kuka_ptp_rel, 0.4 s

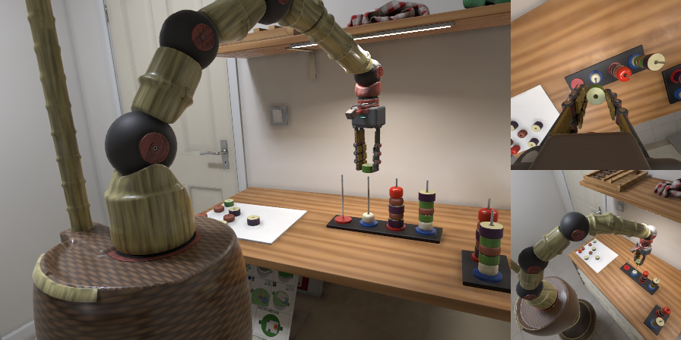R joints 11 34 21 66 0 59 -1, 731 -139 215, 1 0 -100, -19 -98 0, 38. Torso joints 310. Base. Camera -320 -594 482, 73 65 -23, 65 -76 -8

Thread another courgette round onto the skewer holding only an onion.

PTP_REL {A1 -0.05, A2 1.12, A3 1.15, A4 0.31, A5 0.00, A6 -2.57, A7 0.04}
GRIP(37.2)
